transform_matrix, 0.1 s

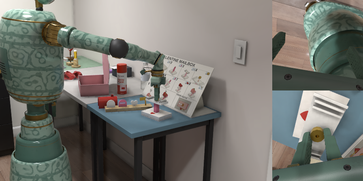R 523 -429 888, 0 -2 -100, 75 66 -1, 23. L 140 158 703, 0 0 -100, 0 -100 0, 110. Base. Camera -628 -1951 1484, 53 80 -28, 83 -55 0
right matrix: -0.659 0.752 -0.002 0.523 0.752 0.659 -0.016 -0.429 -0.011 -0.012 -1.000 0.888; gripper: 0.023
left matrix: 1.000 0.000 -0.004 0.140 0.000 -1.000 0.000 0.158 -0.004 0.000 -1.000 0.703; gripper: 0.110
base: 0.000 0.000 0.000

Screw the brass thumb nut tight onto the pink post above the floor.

right matrix: -0.237 0.972 0.003 0.524 0.971 0.237 -0.014 -0.428 -0.014 -0.001 -1.000 0.888; gripper: 0.000
left matrix: 1.000 0.001 -0.004 0.140 0.001 -1.000 0.000 0.158 -0.004 0.000 -1.000 0.703
